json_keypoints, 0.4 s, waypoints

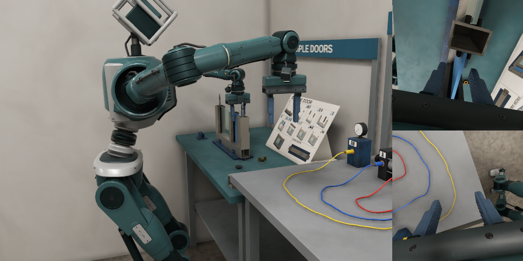R 459 -401 332, 0 0 -100, -100 0 0, 59. L 463 353 187, 0 0 -100, 98 18 0, 40. Base. Camera 152 -1419 546, 6 97 -22, 100 -7 -4
{"right": {"points": [459.8, -400.5, 451.9, 498.8, -400.8, 331.8, 420.0, -400.4, 332.0]}, "left": {"points": [462.9, 352.3, 307.2, 492.4, 358.4, 187.2, 433.1, 347.5, 187.2]}, "base": [0.0, 0.0, 0.000]}

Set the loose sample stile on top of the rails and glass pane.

{"left": {"points": [456.1, 350.2, 347.5, 485.1, 357.3, 227.5, 426.3, 344.4, 227.6]}}
